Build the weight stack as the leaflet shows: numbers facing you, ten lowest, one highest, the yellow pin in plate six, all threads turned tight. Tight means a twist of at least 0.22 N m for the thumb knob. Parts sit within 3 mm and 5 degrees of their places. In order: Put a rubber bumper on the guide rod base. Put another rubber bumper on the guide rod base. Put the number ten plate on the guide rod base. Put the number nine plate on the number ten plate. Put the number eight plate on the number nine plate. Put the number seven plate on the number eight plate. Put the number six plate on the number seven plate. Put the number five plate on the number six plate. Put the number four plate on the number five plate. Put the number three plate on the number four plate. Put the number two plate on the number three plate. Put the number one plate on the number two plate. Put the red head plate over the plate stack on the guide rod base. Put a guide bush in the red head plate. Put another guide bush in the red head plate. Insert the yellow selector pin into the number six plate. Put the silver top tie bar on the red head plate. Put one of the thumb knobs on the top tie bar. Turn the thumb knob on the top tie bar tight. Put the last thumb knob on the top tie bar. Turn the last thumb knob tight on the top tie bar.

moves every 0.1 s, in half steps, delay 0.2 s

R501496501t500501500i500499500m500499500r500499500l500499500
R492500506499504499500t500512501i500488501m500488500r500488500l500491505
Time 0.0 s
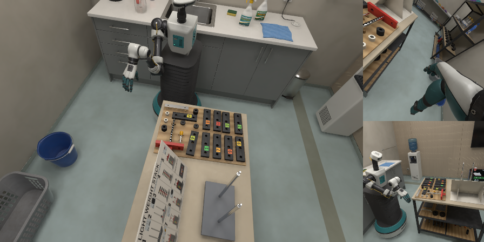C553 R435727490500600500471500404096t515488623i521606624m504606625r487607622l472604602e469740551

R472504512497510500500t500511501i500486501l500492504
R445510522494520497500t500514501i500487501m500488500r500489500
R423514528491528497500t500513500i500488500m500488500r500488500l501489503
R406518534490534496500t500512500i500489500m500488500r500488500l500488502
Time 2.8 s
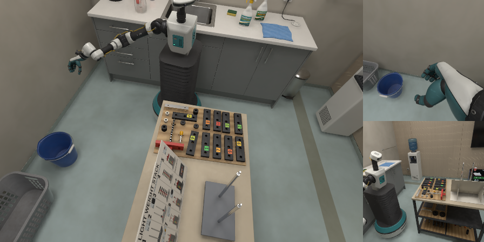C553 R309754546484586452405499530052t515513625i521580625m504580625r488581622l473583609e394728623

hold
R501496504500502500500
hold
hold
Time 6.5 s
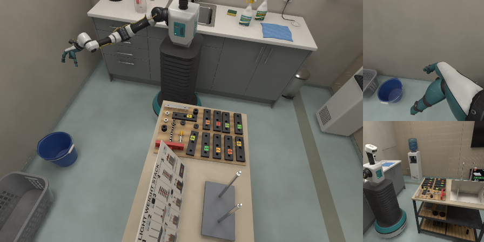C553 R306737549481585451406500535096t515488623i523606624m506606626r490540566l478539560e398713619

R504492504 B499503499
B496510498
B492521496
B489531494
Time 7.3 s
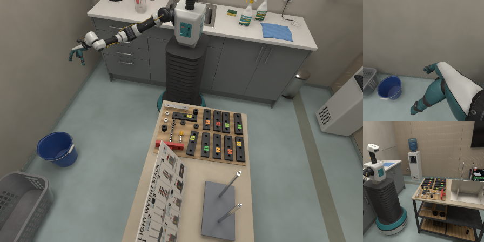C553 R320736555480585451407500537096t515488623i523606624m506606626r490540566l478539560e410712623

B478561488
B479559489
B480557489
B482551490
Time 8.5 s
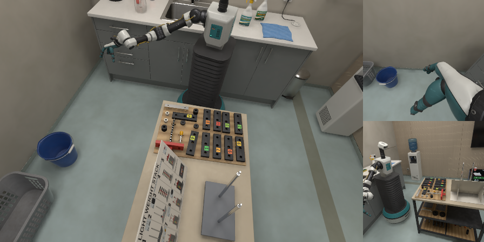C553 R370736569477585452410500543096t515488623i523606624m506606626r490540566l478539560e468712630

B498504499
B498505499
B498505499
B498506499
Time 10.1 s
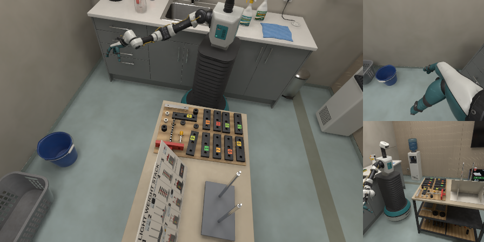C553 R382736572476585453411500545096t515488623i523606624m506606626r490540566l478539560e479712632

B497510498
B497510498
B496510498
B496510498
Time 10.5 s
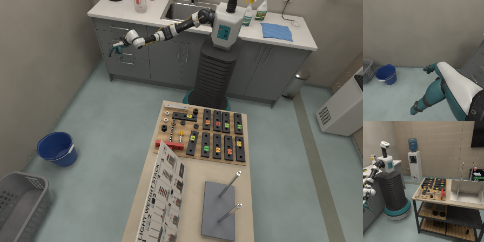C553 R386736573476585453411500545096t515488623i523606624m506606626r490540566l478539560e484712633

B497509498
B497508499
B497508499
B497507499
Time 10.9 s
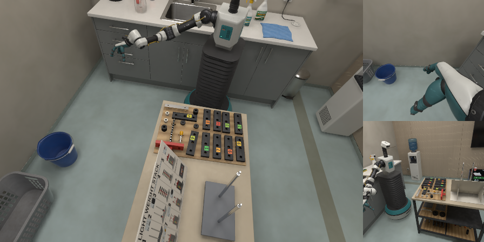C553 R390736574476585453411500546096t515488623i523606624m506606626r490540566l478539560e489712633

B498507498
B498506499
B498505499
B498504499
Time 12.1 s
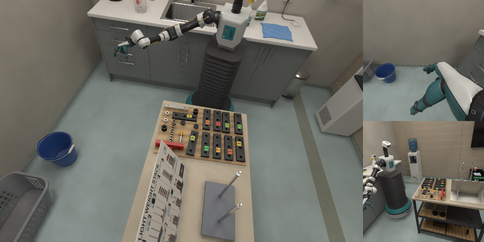C553 R395736575476585453411500546096t515488623i523606624m506606626r490540566l478539560e494712634

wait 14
R500496503t500504501i500496501m500495500
R496498504t500512502i500489501m500488500
Rt500511501i500487501
Rt500513500i501489500m500489500
Rt500510500i501490500m500488500
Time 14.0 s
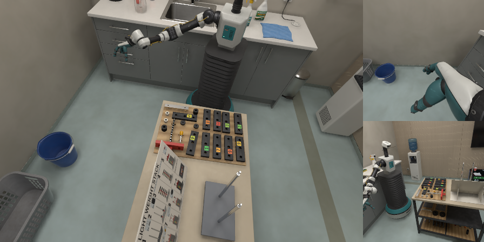C553 R394736576476585453411500546093t515493624i523600626m506601626r490540566l478539560e494712633

Rt500511500i500489500m500488500
Rt500506500i500496500m500494500
Rt500504500i500496500m500495500
Rt500503500i500497500
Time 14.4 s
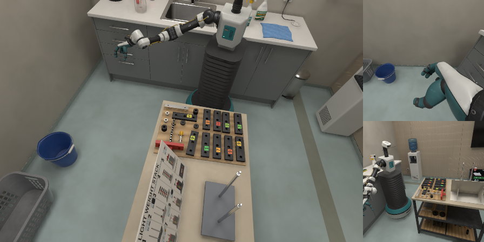C553 R394737576476585453411500546063t515507625i524585626m506585626r490540566l478539560e494712633

Ri500498500r500501499
Rt501512499i499494499m500494499r500501498l500500498 B501502500
Rt500503500i500498500m500498500r500501500l501500500 B502506499
Rt500499500i500501500m500501500r500500501 B504512497
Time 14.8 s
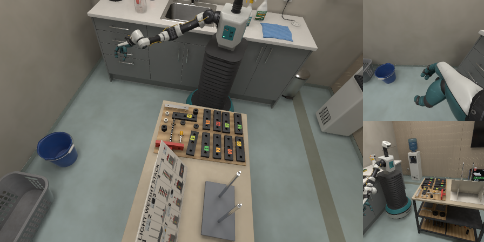C553 R394737576476585453411500546054t515512625i524581626m506581626r490540566l478539560e494712633

Rl500500501 B507519496
B509526495
B511532494
B513538492
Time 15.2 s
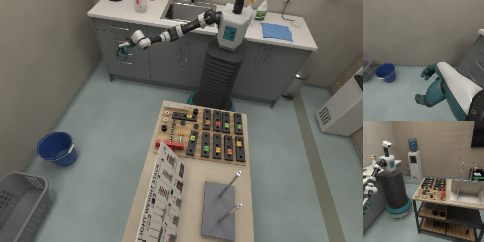C553 R397737574475585453412500547050t515515624i524580626m506580625r490540566l479539559e498712631

B516543491
B517548490
B519552490
B520557489
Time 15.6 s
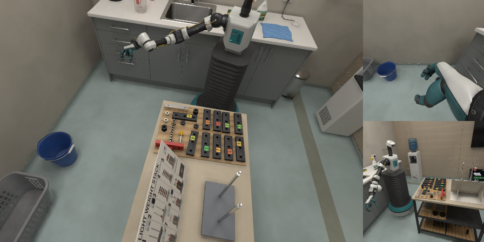C553 R408737568474585454413500549052t515514624i524581625m506580625r490540566l478539560e510712622

B522560488
B523563487
B524566487
B525569486
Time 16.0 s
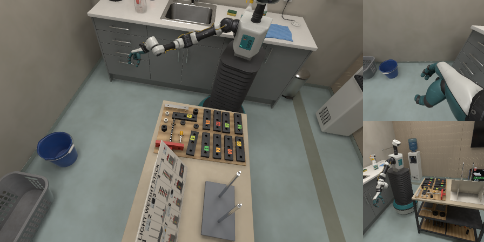C553 R425737557473585455414500552052t515514624i524581625m506580625r490540566l478539560e528712608

B525570486
B525570486
B526571486
B526571485
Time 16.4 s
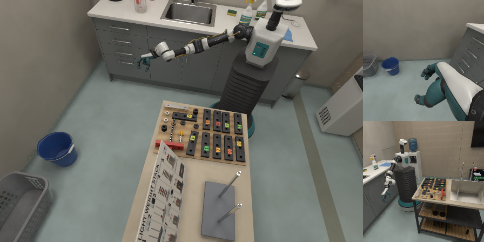C553 R444736543471585456417500555052t515514624i524581625m506580625r490540566l478539560e550712590

B526570485
B525568486
B524566487
B523564487
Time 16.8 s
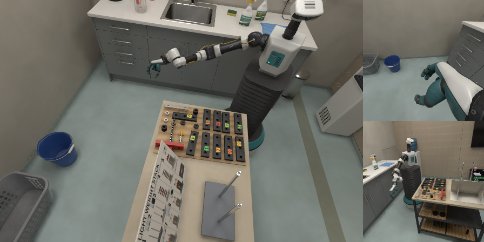C553 R464736528469585457419500559052t515514624i524581625m506580625r490540566l478539560e571712571

B521561488
B520557489
B519553489
B517548490
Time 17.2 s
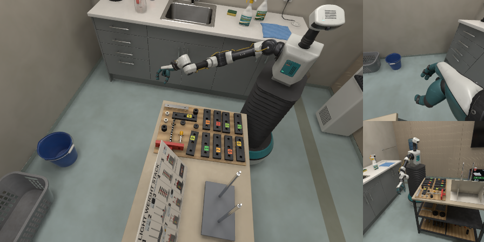C553 R481737514467585458421500562052t515514624i524581625m506580625r490540566l478539560e590712552

B515543491
B513538493
B511531494
B509525495
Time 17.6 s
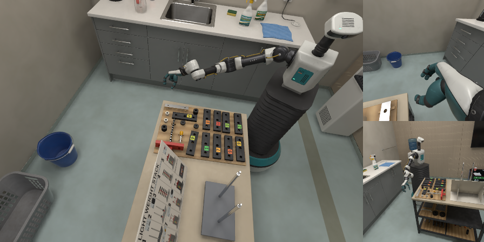C553 R494737503466585459423500564052t515514624i524581625m506580625r490540566l478539560e604712538

B507519496
B505513497
B503507499
B503503499
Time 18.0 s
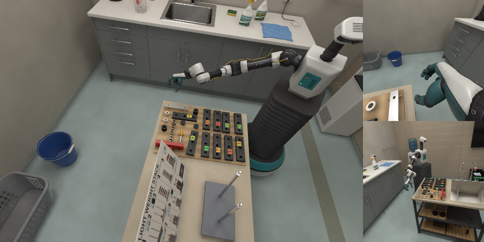C553 R501737497466585460424500565052t515514624i524581625m506580625r490540566l478539560e611712530

B507505498
B514510496
B522515495
B529520494
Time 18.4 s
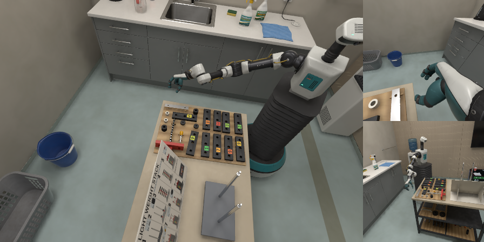C553 R502737496466585460424500566052t515514624i524581625m506580625r490540566l478539560e612712527

B535525492
B540528491
B544530490
B548533489
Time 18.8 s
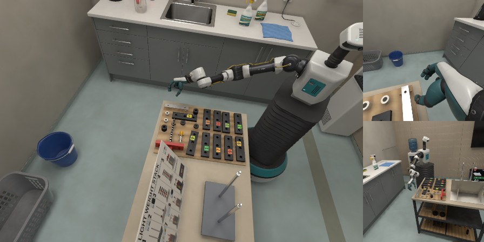C553 R502736485465585461426500567052t515514624i524581625m506580625r490540566l478539560e613712516

B550535488
B551535488
B551535489
B550535489
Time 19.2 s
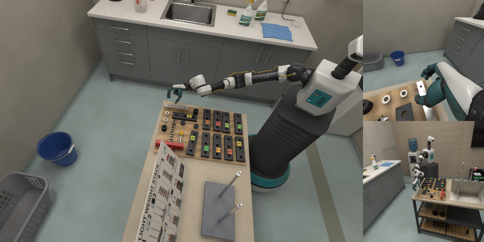C553 R500737468464585462428500569052t515514624i524581625m506580625r490540566l478539560e613712495

B549533489
B545531489
B541528490
B535525492
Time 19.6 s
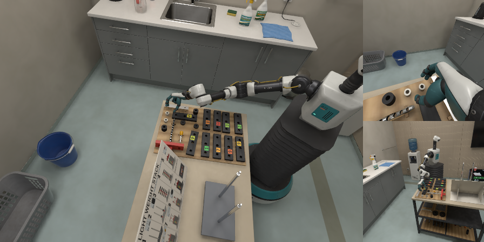C553 R499737450462585463430500572052t515514624i524581625m506580625r490540566l478539560e612712474

B530521493
B524517495
B517511496
B509506498
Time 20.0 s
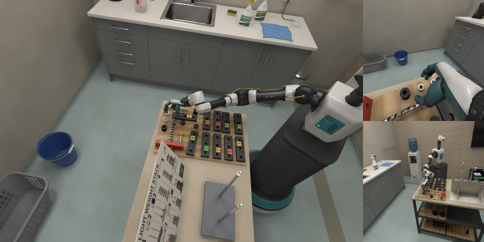C553 R497737437461585464432500573052t515514624i524581625m506580625r490540566l478539560e611712458

hold
hold
hold
hold
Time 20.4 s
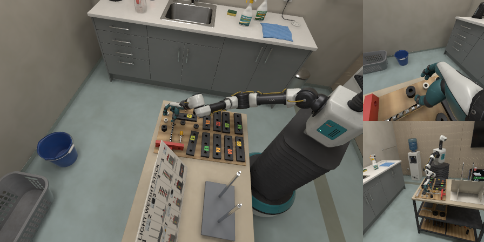C553 R496737433461585464433500574052t515514624i524581625m506580625r490540566l478539560e610712453

hold
hold
hold
hold
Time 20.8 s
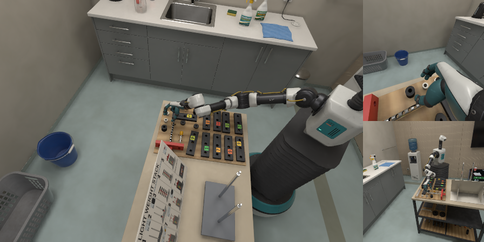C553 R496737433461585464432500574052t515514624i524581625m506580625r490540566l478539560e610712453

R500510494
R493526487
R488542480500498500500
R486544478
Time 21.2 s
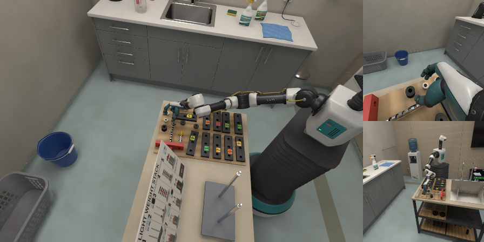C553 R496737433461585464433500574052t515514624i524581625m506580625r490540566l478539560e610713452

R487544479
R488540483
R491532486
R493526487
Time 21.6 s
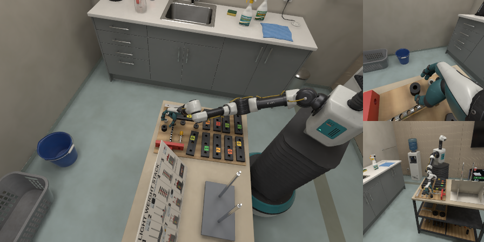C553 R493747429462585464432500573052t515514624i524581625m506580625r490540566l478539560e609716442

R493518490
R496514493
R499504496
hold
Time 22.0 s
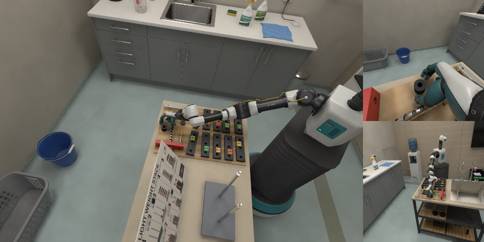C553 R490754426462585464432500573052t515514624i524581625m506580625r490540566l478539560e607716434

hold
Rt500506500i500495500m500495500
hold
Ri500495500m500495500
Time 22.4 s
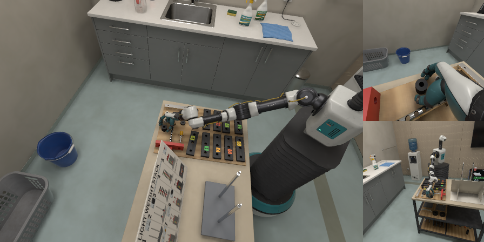C553 R490755425462585464432500573052t515514624i524580626m506580625r490540566l478539560e607716433

Rt500504500i500495500m500495500
Rt500504500i500495500m500495500
Rt500504500i500495500m500495500
Rt500504500i500494500m500495500
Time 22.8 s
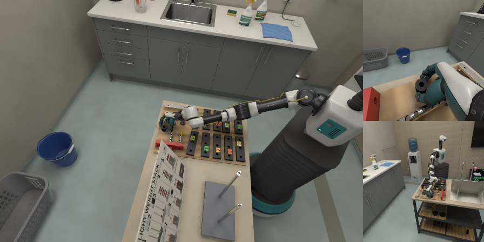C553 R490755425461585464432500573038t515520625i524573626m506573625r490540566l478539560e607716433

Rt500505500i500494500m500495500
Rt500500499i500494500m500499500
R506496500t500504499i500498499m500499499
Rt501509498i499497499m500497499r500500498l501500498
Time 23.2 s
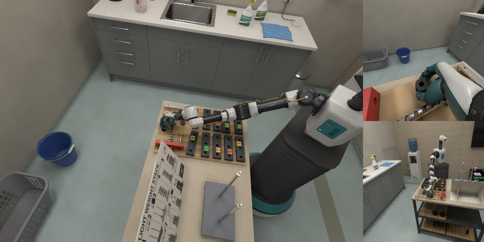C553 R490755426461585464432500573030t515523625i524568626m506568626r490540566l478539560e607716433

Rt501514497i499496498m500495498r500500497
Rt501511498i499496499l501500497
Ri500495499r500500497
Rr500500497l501500497
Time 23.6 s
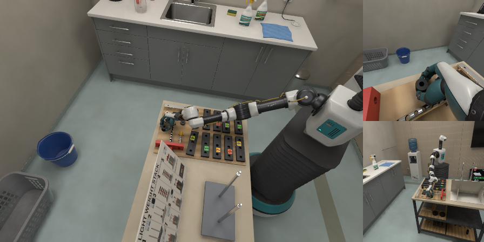C553 R490755425461585464432500573028t515524624i524568625m506568625r490540564l479539558e607716433

Rr500500497
hold
Rt501511498i499495499m500495499r500500497l500500498
R503484500i499494499l500500498
R503468500r500501497
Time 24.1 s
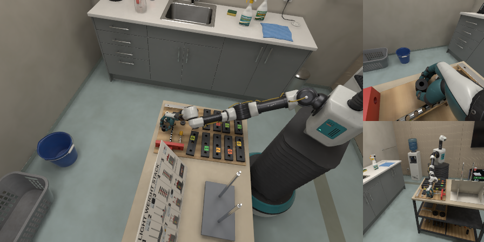C553 R490755425461585464432500573028t515524624i524567625m506568625r491540561l480539555e607716433

R506444494l500501499
R508422483500498500500
R514410463m500495498r499501499l500501499
R522408437501500499500
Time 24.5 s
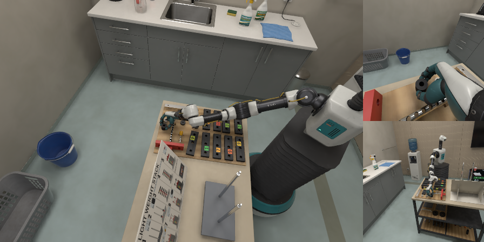C553 R490750425461585464432500573028t515525624i524567626m506568625r491541558l479539552e607715434

R530416418
R536422409501498499500r500501499l500501499
R540428408501498499500
R543432408500498497500
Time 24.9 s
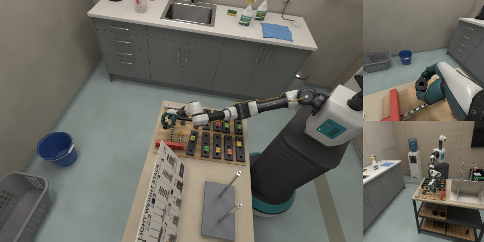C553 R493733414462585465432500573028t515525624i524567626m506567625r490541557l479540552e606714431

R544436406500498497500
R547436406
R548436405501498499500
R548438407500498497500
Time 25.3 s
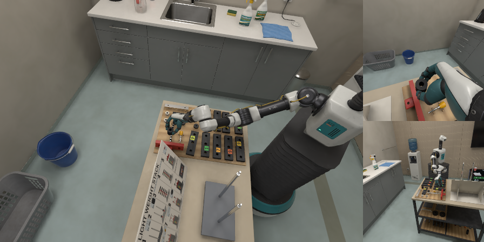C553 R501719395463586465431500572028t515525624i524567626m506567625r490542556l478541551e605714418

R550438406
R551440407499498499500
R554440407
R554440410500496500500
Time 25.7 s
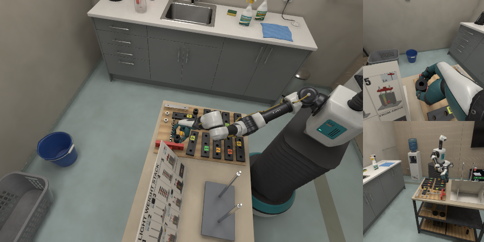C553 R510707376465587464430501572028t515525624i524567626m506567625r490542556l478541551e607711401

R554440410
R554440410499496499500
R555442409
R558442409
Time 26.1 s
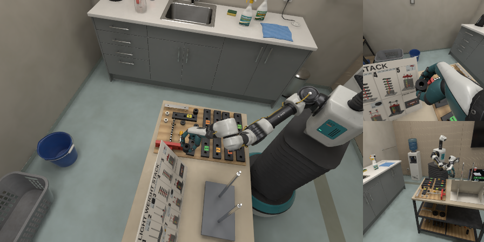C553 R521696357466587464429501570028t515525624i524567626m506567625r490542556l478541551e612705385

R561442409500496500500
R560442410
R561444412499496501500
R562444410499496501500
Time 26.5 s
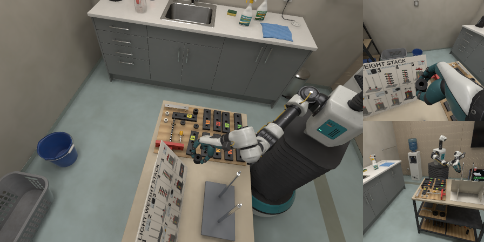C553 R532685338467587463428502569028t515525624i524567626m506567625r490542556l478541551e618695370

R564448411499496501500
R564450411499496501500
R565456410499494501500
R568458410499494504500
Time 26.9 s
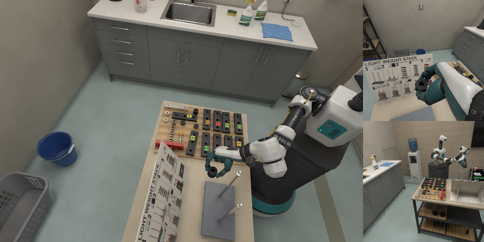C553 R544674319467586461426502567028t515525624i524567626m506567625r490542556l478541551e627684359

R565466416499494504500
R557474427
R546484441499496501500
R533490460
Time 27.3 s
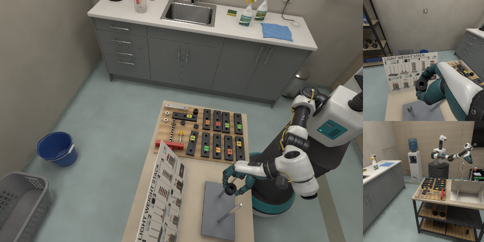C553 R557666301467585460423501564028t515525624i524567626m506567625r490542556l478541551e636673352

R521494476499498501500
R511494491
hold
hold
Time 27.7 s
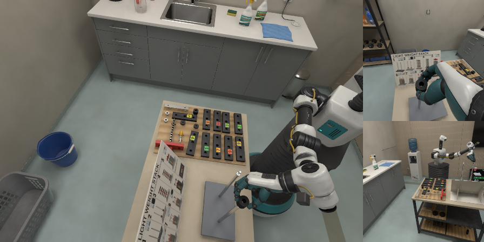C553 R564664291467585459422500563028t515525624i524567626m506567625r490542556l478541551e640666350

hold
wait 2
R504498501
hold
hold
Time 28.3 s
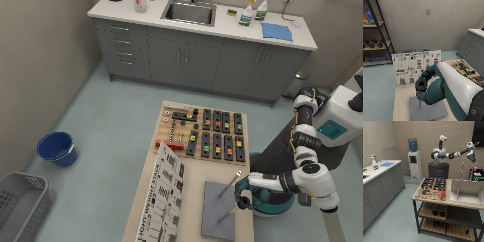C553 R564664291467585459422500563028t515525624i524567626m506567625r490542556l478541551e641666350

hold
R504508499
R503520497
R501528499
R503526500
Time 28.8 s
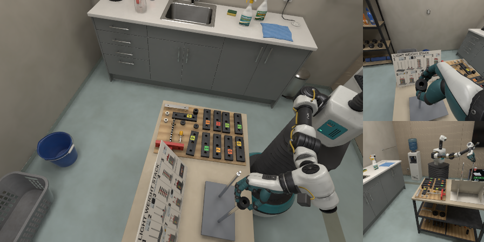C553 R564666291467585459422500563028t515525624i524567626m506567625r490542556l478541551e641667350

R504526501
R504522501
R504514501
hold
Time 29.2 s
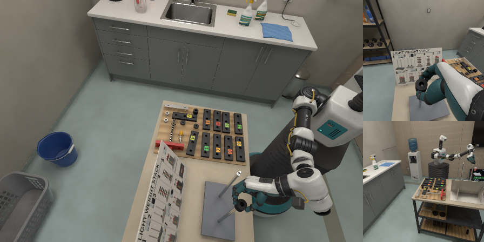C553 R564672291467585459422500563028t515524624i524567626m506567625r490542556l478541551e641673349

hold
hold
hold
hold
